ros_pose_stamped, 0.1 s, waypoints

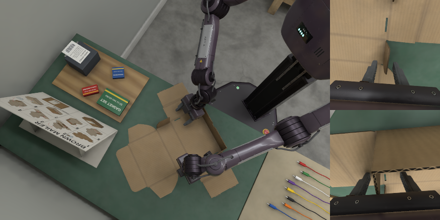R 517 -62 818, 45 0 -89, 0 100 0, 69. L 632 166 857, 4 0 -100, -1 100 0, 36. Base. Camera 776 180 1974, -16 -25 -95, -89 46 3
right_pose: {position: {x: 0.5172, y: -0.0616, z: 0.8179}, orientation: {x: -0.001, y: 0.973, z: 0.002, w: 0.232}}
right_gripper: {position: 0.0694}
left_pose: {position: {x: 0.6318, y: 0.1664, z: 0.8570}, orientation: {x: -0.003, y: 1.000, z: 0.000, w: 0.020}}
left_gripper: {position: 0.0360}
base: {forward: 0.0000, left: 0.0000, turn_left: 0.000}

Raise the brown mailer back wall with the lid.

right_pose: {position: {x: 0.5145, y: -0.0650, z: 0.8034}, orientation: {x: -0.005, y: 0.973, z: 0.001, w: 0.232}}
right_gripper: {position: 0.0696}
left_pose: {position: {x: 0.6323, y: 0.1654, z: 0.8556}, orientation: {x: -0.003, y: 1.000, z: -0.002, w: 0.013}}
left_gripper: {position: 0.0000}
base: {forward: 0.0002, left: 0.0003, turn_left: 0.000}
